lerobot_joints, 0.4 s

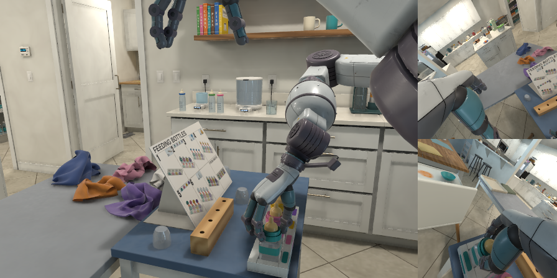R joints 119 35 -114 123 45 -51 69, 597 40 102, -1 0 -100, 79 62 -1, 47, tips 21 24 153, 30 91 155, 6 91 154. L joints 121 46 -56 104 72 -104 49, 715 212 569, 0 0 -100, -100 0 0, 119, tips 22 14 152, 30 -130 154, 6 -130 154. Torso joints 463. Base. Camera 529 785 535, 29 -93 -25, -96 -29 -2
{"right_j1.pos": 118.9, "right_j2.pos": 35.0, "right_j3.pos": -113.9, "right_j4.pos": 122.8, "right_j5.pos": 44.7, "right_j6.pos": -50.9, "right_j7.pos": 69.1, "right_grip.pos": 39, "right_thumb_x.pos": 21.1, "right_thumb_y.pos": 24.1, "right_thumb_z.pos": 153.1, "right_index_x.pos": 30.0, "right_index_y.pos": 90.7, "right_index_z.pos": 154.6, "right_middle_x.pos": 6.0, "right_middle_y.pos": 91.5, "right_middle_z.pos": 154.5, "left_j1.pos": 121.4, "left_j2.pos": 46.3, "left_j3.pos": -56.5, "left_j4.pos": 103.8, "left_j5.pos": 72.0, "left_j6.pos": -104.4, "left_j7.pos": 49.1, "left_grip.pos": 100, "left_thumb_x.pos": 21.6, "left_thumb_y.pos": 13.5, "left_thumb_z.pos": 151.9, "left_index_x.pos": 29.9, "left_index_y.pos": -129.7, "left_index_z.pos": 153.6, "left_middle_x.pos": 5.8, "left_middle_y.pos": -130.2, "left_middle_z.pos": 154.5, "t1.pos": 463.3, "forward.pos": 0.0, "left.pos": 0.0, "turn_left.pos": 0.0}

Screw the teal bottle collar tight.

{"right_j1.pos": 112.6, "right_j2.pos": 26.3, "right_j3.pos": -107.3, "right_j4.pos": 122.8, "right_j5.pos": 42.4, "right_j6.pos": -87.3, "right_j7.pos": 109.4, "right_grip.pos": 27, "right_thumb_x.pos": 23.3, "right_thumb_y.pos": 45.5, "right_thumb_z.pos": 148.4, "right_index_x.pos": 29.2, "right_index_y.pos": 76.7, "right_index_z.pos": 152.2, "right_middle_x.pos": 6.5, "right_middle_y.pos": 83.6, "right_middle_z.pos": 152.9, "left_j1.pos": 121.3, "left_j2.pos": 46.3, "left_j3.pos": -56.5, "left_j4.pos": 103.7, "left_j5.pos": 72.0, "left_j6.pos": -104.4, "left_j7.pos": 49.1, "left_grip.pos": 100, "left_thumb_x.pos": 21.6, "left_thumb_y.pos": 13.5, "left_thumb_z.pos": 151.9, "left_index_x.pos": 29.9, "left_index_y.pos": -129.7, "left_index_z.pos": 153.6, "left_middle_x.pos": 5.8, "left_middle_y.pos": -130.2, "left_middle_z.pos": 154.5, "t1.pos": 463.2, "forward.pos": -0.2, "left.pos": 0.2, "turn_left.pos": 0.0}
